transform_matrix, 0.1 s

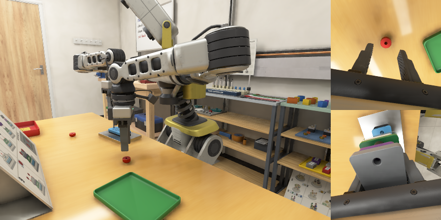R 273 -9 114, 0 0 -100, -95 -30 0, 53. L 330 214 62, 0 0 -100, 47 88 0, 47. Base. Camera 530 752 290, -52 -82 -22, -84 54 0
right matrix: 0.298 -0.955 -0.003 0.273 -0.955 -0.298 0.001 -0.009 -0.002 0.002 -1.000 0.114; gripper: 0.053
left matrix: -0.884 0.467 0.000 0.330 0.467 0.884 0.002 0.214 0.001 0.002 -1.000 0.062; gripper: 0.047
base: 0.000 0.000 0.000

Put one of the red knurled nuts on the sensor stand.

right matrix: 0.297 -0.955 -0.003 0.273 -0.955 -0.297 0.002 -0.009 -0.003 0.003 -1.000 0.112; gripper: 0.043
left matrix: -0.884 0.467 0.000 0.330 0.467 0.884 0.002 0.214 0.001 0.002 -1.000 0.059
